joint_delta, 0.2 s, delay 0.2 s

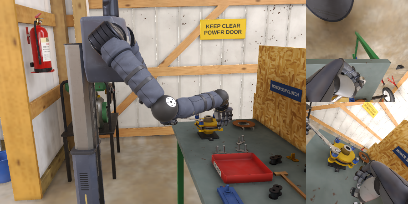R joints 39 19 -54 79 69 -48 -38, 545 27 125, 7 19 -98, 33 92 21, 18, tips 15 30 125, 21 63 125, 4 63 126, -12 64 122, -27 66 109. L joints 19 35 -83 118 -12 -114 -53, 318 239 107, 62 77 -15, 7 13 99, 0, tips 21 -41 123, 21 -51 124, 4 -54 126, -13 -53 122, -28 -71 110. Torso joints 926. Base. Camera 278 -1217 553, -4 97 -24, 100 4 -3

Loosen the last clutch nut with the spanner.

R500498499500496500503499t500500500i500500499m500500500r500499500l500500500 L294387745470304509330500t495477489i499511495m500509496r502509496l501494500 B500500499
